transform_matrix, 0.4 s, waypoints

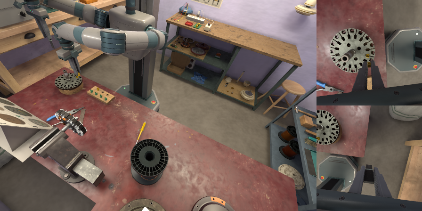R 416 -410 229, 0 -1 -100, 0 -100 1, 25. L 478 -126 112, -1 1 -100, -100 -5 1, 11. Base. Camera 961 637 747, -62 -22 -75, -46 88 13
right matrix: 1.000 0.004 -0.002 0.416 0.004 -1.000 -0.006 -0.410 -0.003 0.006 -1.000 0.229; gripper: 0.025
left matrix: 0.053 -0.999 -0.008 0.478 -0.999 -0.053 0.009 -0.126 -0.009 0.008 -1.000 0.112; gripper: 0.011
base: 0.000 0.000 0.000

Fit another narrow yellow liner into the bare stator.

right matrix: 1.000 0.004 -0.002 0.416 0.004 -1.000 -0.006 -0.409 -0.002 0.006 -1.000 0.229; gripper: 0.016
left matrix: 0.070 -0.998 0.002 0.481 -0.998 -0.070 -0.003 -0.167 0.004 -0.002 -1.000 0.096; gripper: 0.009
